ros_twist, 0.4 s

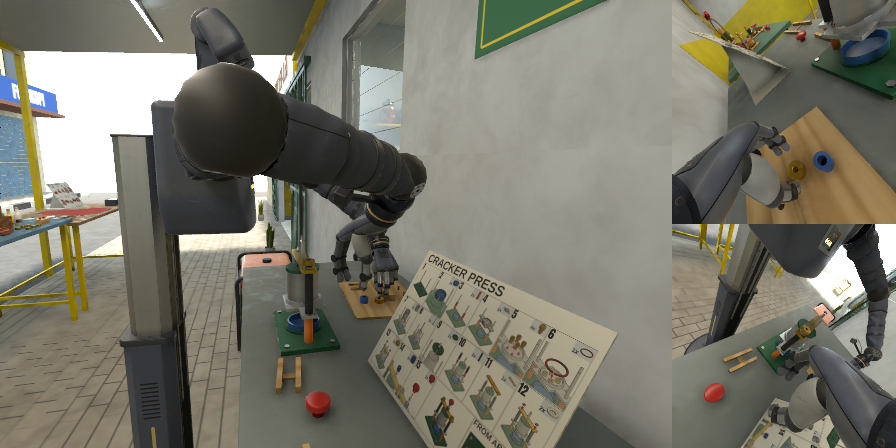R 318 -266 251, 0 0 -100, -39 92 0, 43, tips 14 18 124, 24 76 126, 6 76 125, -10 40 66, -21 39 60. L 522 165 54, 0 0 -100, 4 100 0, 46, tips 15 -16 124, 24 -77 125, 6 -78 125, -10 -40 66, -22 -39 60. Base. Camera 162 -871 466, 20 97 -17, 98 -20 1

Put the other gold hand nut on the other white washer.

right_twist: {linear: {x: 0.000, y: 0.000, z: 0.000}, angular: {x: 0.00, y: 0.00, z: 0.00}}
right_gripper: {position: 0.043}
right_thumb: {thumb_x: 0.000, thumb_y: 0.000, thumb_z: 0.000}
right_index: {index_x: 0.000, index_y: 0.000, index_z: 0.000}
right_middle: {middle_x: 0.000, middle_y: 0.000, middle_z: 0.000}
right_ring: {ring_x: 0.000, ring_y: 0.000, ring_z: 0.000}
right_little: {little_x: 0.000, little_y: 0.000, little_z: 0.000}
left_twist: {linear: {x: 0.000, y: -0.002, z: -0.041}, angular: {x: 0.00, y: 0.00, z: 0.00}}
left_gripper: {position: 0.046}
left_thumb: {thumb_x: 0.000, thumb_y: 0.000, thumb_z: 0.000}
left_index: {index_x: 0.000, index_y: 0.000, index_z: 0.000}
left_middle: {middle_x: 0.000, middle_y: 0.000, middle_z: 0.000}
left_ring: {ring_x: 0.000, ring_y: 0.000, ring_z: 0.000}
left_little: {little_x: 0.000, little_y: 0.000, little_z: 0.000}
cmd_vel: {linear: {x: 0.000, y: 0.000}, angular: {z: 0.000}}
